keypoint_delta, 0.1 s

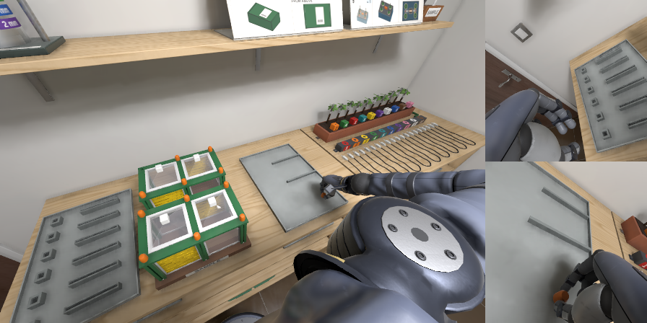R 357 644 467, 0 100 0, -16 0 99, 3, tips 15 35 124, 16 62 125, 6 44 67, -9 40 59, -21 39 54. L -520 343 -23, 0 100 0, 62 0 -78, 18, tips 15 -30 124, 24 -63 125, 6 -64 126, -10 -40 66, -22 -39 59. Base. Head -38 44. Camera 695, 0 69 72, 100 0 0

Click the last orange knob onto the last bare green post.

R473468506500501505501501496t501510497i501490497m500500498r500501498l500500499 L500500500t500500500i500500500m500499500r500499499l500500500 B500500500 E500500
